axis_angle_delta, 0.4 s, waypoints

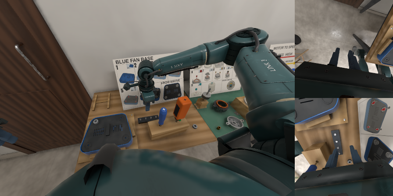R 424 -132 98, 0 1 -100, 100 -5 0, 37. L 398 402 145, 0 1 -100, -12 -99 -1, 27. Base. Head -19 46. Camera 105 -27 500, 66 -23 -72, -33 -94 0

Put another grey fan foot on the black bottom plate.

right position: -0.7 -12.0 -2.5; rotation: -0.89 0.46 -0.03 0.3
left position: 0.0 0.0 0.0; rotation: 0.95 0.30 -0.07 0.1
base: 0.0 0.0 0.0
head: 0.1 0.0
